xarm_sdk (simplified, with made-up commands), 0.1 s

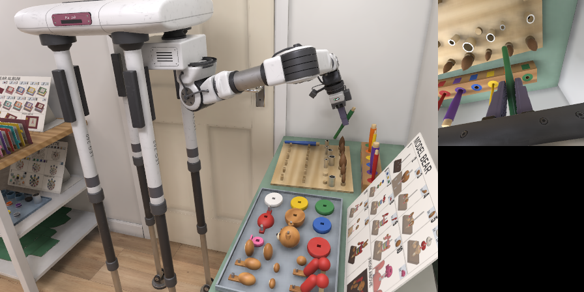R 706 271 154, 34 1 -94, -1 100 0, 15. Base. Camera 686 -1002 615, -33 85 -41, 94 33 -6
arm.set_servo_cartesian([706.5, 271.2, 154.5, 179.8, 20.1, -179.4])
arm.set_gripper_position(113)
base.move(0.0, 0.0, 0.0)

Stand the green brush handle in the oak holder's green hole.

arm.set_servo_cartesian([731.2, 301.9, 159.5, 179.6, 30.4, -180.0])
arm.set_gripper_position(2)
base.move(0.1, 0.0, 0.0)
